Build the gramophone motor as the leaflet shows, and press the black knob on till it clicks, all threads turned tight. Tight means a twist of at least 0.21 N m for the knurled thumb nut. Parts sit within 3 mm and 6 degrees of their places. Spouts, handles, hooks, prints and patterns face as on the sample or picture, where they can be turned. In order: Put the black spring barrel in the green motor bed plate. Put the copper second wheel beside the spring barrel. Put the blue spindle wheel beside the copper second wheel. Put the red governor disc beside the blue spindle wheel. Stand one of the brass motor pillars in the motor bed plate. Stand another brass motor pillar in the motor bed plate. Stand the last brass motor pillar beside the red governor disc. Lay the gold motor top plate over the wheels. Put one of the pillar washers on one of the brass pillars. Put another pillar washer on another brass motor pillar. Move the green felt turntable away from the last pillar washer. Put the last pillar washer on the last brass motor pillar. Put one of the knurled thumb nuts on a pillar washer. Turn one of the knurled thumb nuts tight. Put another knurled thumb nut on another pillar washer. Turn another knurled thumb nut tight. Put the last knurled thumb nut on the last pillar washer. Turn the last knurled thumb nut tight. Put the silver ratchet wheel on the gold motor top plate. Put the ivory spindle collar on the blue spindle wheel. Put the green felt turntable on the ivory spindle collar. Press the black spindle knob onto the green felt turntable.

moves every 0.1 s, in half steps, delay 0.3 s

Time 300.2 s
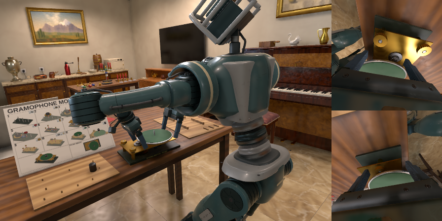C516 R499601494472594482555501417101e563527558 L465601471528594520444499583098e448535386

R563470556500478500500e587482542 L434492461499546516462
R576478570499472498500e607494546 L419506453498558519500
R580480572499470498500e611498537 L417506449499560521500
R582478572499470498500e620500531 L416506450499560521500
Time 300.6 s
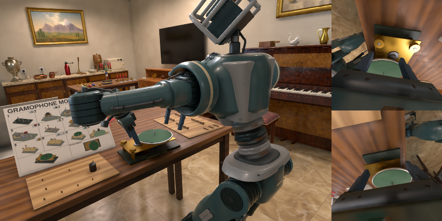C516 R507593501473594480563502422101e574522563 L457595466525596515461496592062e449534383

R584478572499470498500e624500522 L415508448499562521500
R586478572497470499500 L414508451497562521500
R586478567499470498500 L416508452497560521500
R591478564502470499500 L418512455499560521500
